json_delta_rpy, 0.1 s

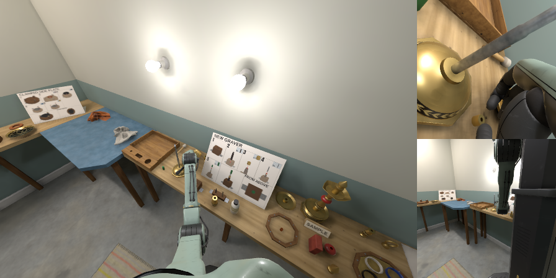R 598 -460 16, -5 -33 -94, 94 -34 7, 13, tips 22 34 129, 23 80 131, 8 52 90, -13 48 79. Base. Head -48 40. Camera 87 -63 784, 51 -57 -64, -74 -67 0

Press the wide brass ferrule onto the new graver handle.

{"arm": {"position": {"x": 0.0, "y": 0.2, "z": -4.1}}}
